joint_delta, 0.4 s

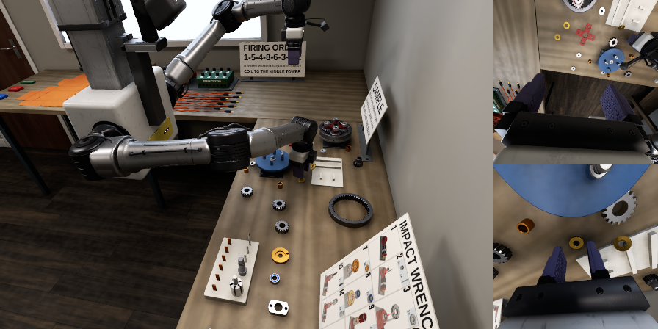R joints 96 -2 -113 66 -74 72 -96, 578 70 46, 0 0 -100, 34 94 -1, 36. L joints -42 135 57 85 121 -97 33, 525 334 369, 0 0 -100, 0 -100 0, 94. Torso joints 426. Base. Camera 623 -770 727, -22 76 -61, 97 22 -8

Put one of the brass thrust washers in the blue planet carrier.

R485500496493491486496500 B500500500
